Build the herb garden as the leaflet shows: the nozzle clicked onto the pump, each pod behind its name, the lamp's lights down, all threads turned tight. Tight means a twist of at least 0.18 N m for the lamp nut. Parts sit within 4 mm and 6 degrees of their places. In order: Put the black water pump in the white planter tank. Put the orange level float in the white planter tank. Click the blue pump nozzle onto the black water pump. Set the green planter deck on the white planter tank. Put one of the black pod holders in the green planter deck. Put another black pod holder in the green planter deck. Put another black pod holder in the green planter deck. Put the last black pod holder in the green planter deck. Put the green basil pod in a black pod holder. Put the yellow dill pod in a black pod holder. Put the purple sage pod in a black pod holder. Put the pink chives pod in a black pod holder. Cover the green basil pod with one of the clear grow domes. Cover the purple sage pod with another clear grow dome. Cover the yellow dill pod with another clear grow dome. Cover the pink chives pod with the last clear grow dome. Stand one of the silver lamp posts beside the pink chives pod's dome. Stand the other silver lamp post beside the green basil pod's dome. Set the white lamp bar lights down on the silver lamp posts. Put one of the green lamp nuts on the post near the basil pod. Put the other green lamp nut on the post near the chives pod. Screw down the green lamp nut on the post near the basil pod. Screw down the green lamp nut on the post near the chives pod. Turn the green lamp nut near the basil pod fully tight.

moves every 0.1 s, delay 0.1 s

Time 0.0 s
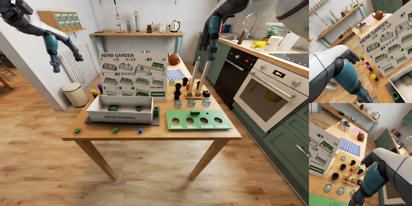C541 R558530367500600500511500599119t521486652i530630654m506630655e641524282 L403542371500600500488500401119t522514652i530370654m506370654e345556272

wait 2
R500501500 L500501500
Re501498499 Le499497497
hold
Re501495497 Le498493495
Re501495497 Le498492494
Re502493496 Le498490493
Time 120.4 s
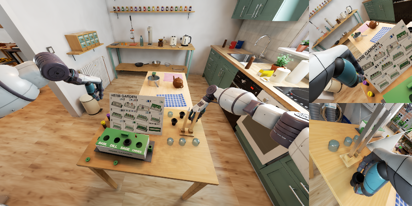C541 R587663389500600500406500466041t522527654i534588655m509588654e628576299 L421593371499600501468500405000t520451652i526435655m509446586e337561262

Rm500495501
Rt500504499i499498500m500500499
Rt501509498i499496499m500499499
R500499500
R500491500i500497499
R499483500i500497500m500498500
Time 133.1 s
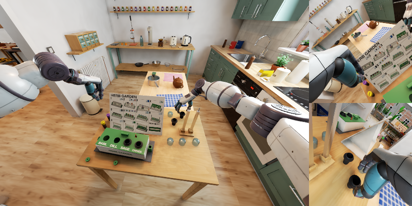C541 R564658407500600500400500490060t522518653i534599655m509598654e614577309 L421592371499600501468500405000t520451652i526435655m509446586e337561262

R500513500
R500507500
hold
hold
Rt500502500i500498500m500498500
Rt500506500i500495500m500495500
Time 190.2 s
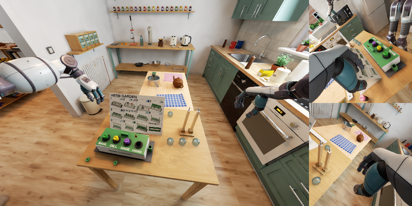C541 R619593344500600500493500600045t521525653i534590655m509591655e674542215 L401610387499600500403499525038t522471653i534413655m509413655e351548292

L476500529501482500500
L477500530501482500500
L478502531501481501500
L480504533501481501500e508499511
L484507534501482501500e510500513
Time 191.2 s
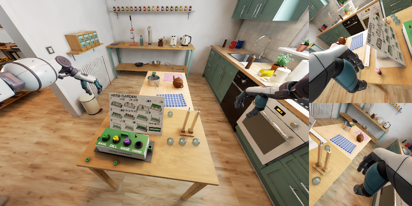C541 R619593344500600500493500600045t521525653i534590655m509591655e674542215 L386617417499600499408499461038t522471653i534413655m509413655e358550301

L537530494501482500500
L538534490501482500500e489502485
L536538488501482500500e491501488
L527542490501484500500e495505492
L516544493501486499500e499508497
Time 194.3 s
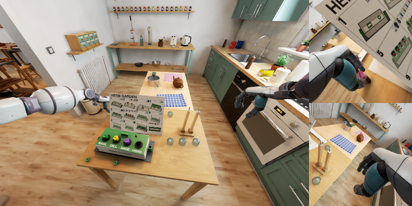C541 R619593344500600500493500600045t521525653i534590655m509591655e674542216 L408659413499600501435500424022t521466654i534424655m509423655e356561297

Lt501492499i500505499m499501499
L500498500
L500490500t501492498m500502499e498492500
L500478500
L500463501i498505498
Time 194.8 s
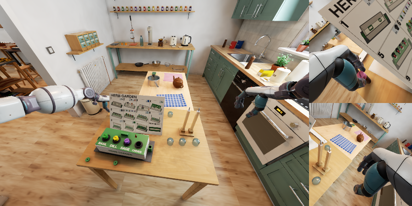C541 R619593344500600500493500600045t521525653i534590655m509591655e674542215 L407655413499600501435500424021t521465654i535425656m509423655e355558296

L501452500
L500446500e493479493
L500445500i499506498e494479494
L500443501499502500500t502492498e495481495
L500446499499503500500t502491498m500503499e495484494
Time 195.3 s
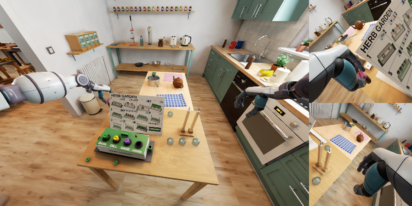C541 R619594344500600500493500600045t521525653i534590655m509591655e674542216 L408627414499600501434500425021t521465653i534425655m509423655e351548292

L500446495500504500500e494484492
L500447487500505500500
L502461471499506500500
L508474458499506500500
L516488452499506500500
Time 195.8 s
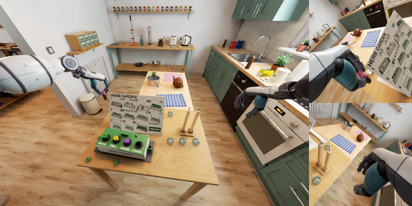C541 R619594344500600500493500600045t521525653i534590655m509591655e674542215 L408605405499600501429500430021t521465653i534425655m509424654e347543286

L523497451499507499500
L529505452499507499500e489499477
L532508454499507500500
L535509456499507500500
L536512457499508499500
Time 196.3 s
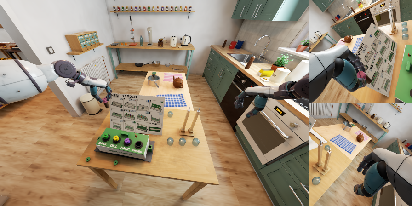C541 R619594344500600500493500600045t521525653i534590655m509591655e674542216 L422605380499600501421500439021t522465653i534425655m509424654e340543272

L538512459499508499500
L538513461499507499500
L540513462499507499500
L541513463499507499500e502500506
L542513464499507500500
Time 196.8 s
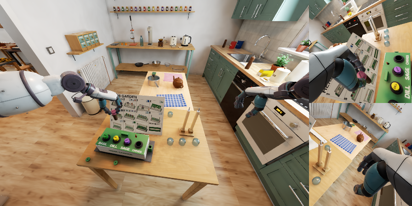C541 R619594344500600500493500600045t521525653i534590655m509591655e674542216 L443611359499600501413500450021t522465653i534425655m509424654e338545269

L542514465500507500500
L543513467500507499500
L543515467499506499500
L543516469499506500500e513504526
L542517471500505500500e515504528
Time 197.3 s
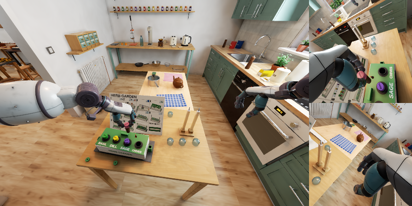C541 R619593344500600500493500600045t521525653i534590655m509591655e674542216 L468620339499600500407499462021t522465653i534425655m509424654e344546280

L535517477500504499500e514506524
L525518483500503499500e512508519
L513517491
L504517497
L500511500
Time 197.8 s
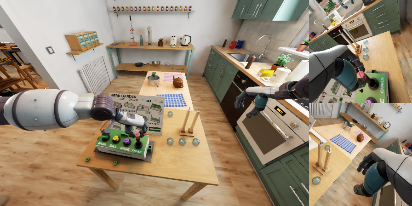C541 R618593344500600500493500600045t521525653i534590655m509591655e674542215 L479629331499600501406500466021t522465653i534425655m509424654e349549289

hold
hold
hold
L498504498
L497510496
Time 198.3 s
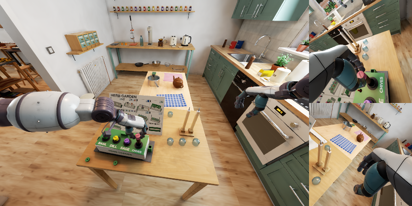C541 R618593344500600500493500600045t521525653i534590655m509591655e674542215 L479630331500600501406500466021t522465653i534425655m509424654e349550289

L497517496
L499521498
L500524500
L501524500
L500523500
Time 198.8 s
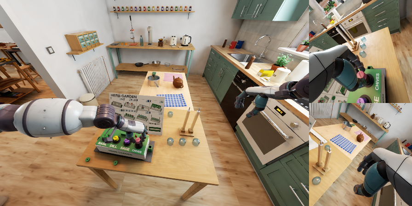C541 R619593344500600500493500600045t521525653i534590655m509591655e674542215 L479640330500600501406500466021t522465653i534425655m509424654e349554289

L499519500
L500510500
L500503500
L500500500e501496501
hold
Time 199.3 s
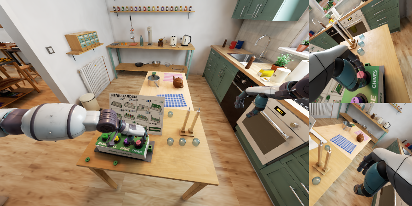C541 R619593344500600500493500600045t521525653i534590655m509591655e674542215 L478647330500600501406500466021t522465653i534425655m509424654e350557290

hold
hold
hold
Lt501496499i499503499m500501499
Lt500499500i500501500m500501500
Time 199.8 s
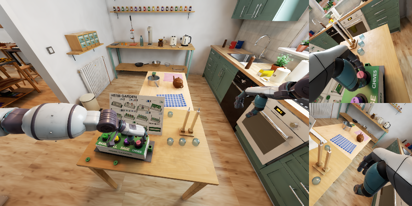C541 R619594344500600500493500600045t521525653i534590655m509591655e674542216 L479647330500600501406500466021t522465653i534424655m509424654e350557290

Lt500501500i500499500m500499500
hold
Lt500501500i500499500m500498500
Lt500501500i500499500
Lt500505500i500495500m500494500
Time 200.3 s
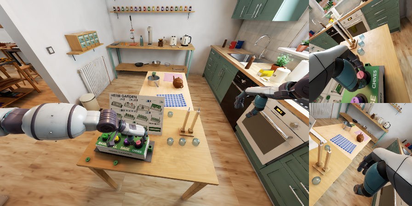C541 R619594344500600500493500600045t521525653i534590655m509591655e674542216 L479647330500600501406500466025t521467654i534423655m509421655e350557290

Lt500507500i499489500m500491500
Lt500509500i499488499m500489500
Lt500509500i500488499m500490500
Lt500507500i500492500m500492500
Lt500504500
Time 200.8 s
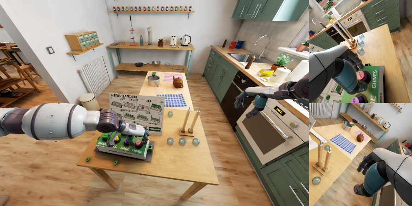C541 R619594344500600500493500600045t521525653i534590655m509591655e674542216 L479647330500600501406500466052t521479654i534406655m509407655e350557290

Lt500501500
Lt500499500
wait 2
L500494500
L500485500
L502479501
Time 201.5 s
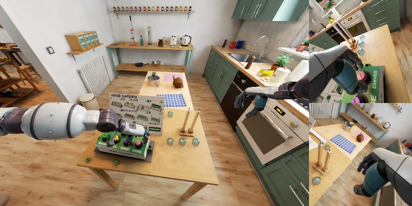C541 R619594344500600500493500600045t521525653i534590655m509591655e674542216 L478644330500600501406500466054t521479654i534405655m509405655e350556290

L505480502500499500500
L514482506500497500500
L527485513500493500500
L538488521500489500500
L544490527500486500500e536506543
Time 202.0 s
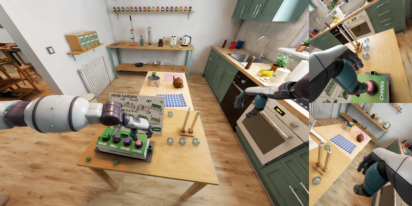C541 R619593344500600500493500600045t521525653i534590655m509591655e674542216 L489635335500600501410500457054t521479654i534405655m509405655e357556299

L546491530500484500500
L546492532500483500500
L543494534501482500500
L540498536501481500500
L537501538501481500500e545510530
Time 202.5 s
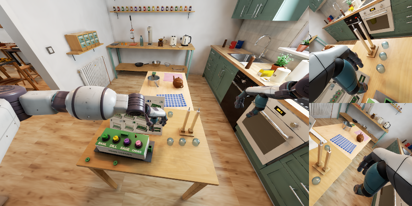C541 R619593344500600500493500600045t521525653i534590655m509591655e674542215 L512631352500600499428499431054t521479654i534405655m509405655e379561320

L535502539501481500500e545508527
L532504540502481500500e544510524
L529508541502481501500e544512521
L526509543501481501500e544512518
L524510545501480500500e543510515
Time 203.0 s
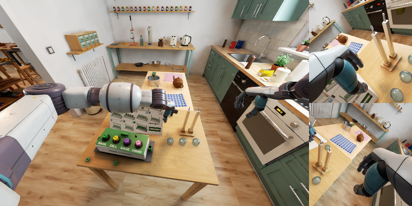C541 R619593344500600500493500600045t521525653i534590655m509591655e674542216 L529634374499600499456499410054t521479654i534405655m509405655e403566332

L521514546501480500500e542512513
L519516549502481500500e542512512
L515519551502482500500e541513509
L511523551501482501500e540513507
L506523548501484501500e537512504
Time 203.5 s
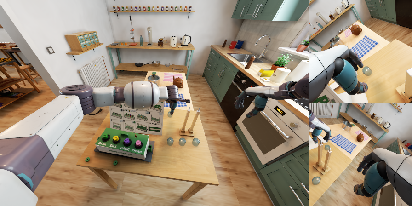C541 R619593344500600500493500600045t521525653i534590655m509591655e674542215 L538642400500600499489499401054t521479654i534405655m509405655e426572338

L502523541502487501500e531512502
L500522530502490500500e522511500
L498525516501493500500e515513499
L498525506501495500500e509513497
L498524502501497500500e506512497
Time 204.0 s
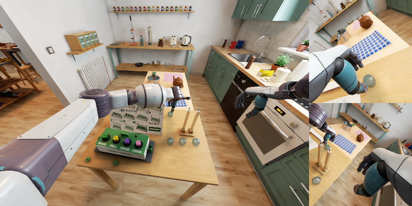C541 R618593344500600500493500600045t521525653i534590655m509591655e674542215 L539655413500600499507499400054t521479654i534405655m509405655e438578338

L499518500501498500500
L499510499
hold
hold
L500501500
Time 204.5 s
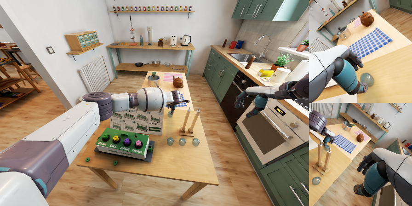C541 R619593344500600500493500600045t521525653i534590655m509591655e674542215 L539659413500600500508500400054t521479654i534405655m509405655e439580337

L500504500t500503500i500497500m500498500
L500510500m500497500
L500516500
L500519500
L500518500
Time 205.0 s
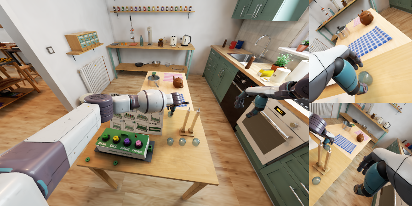C541 R619593344500600500493500600045t521525653i534590655m509591655e674542215 L539664413499600500508500400059t521482654i534402655m509402655e439583337

L499516500
L500511500e502503499
L500505500
hold
hold
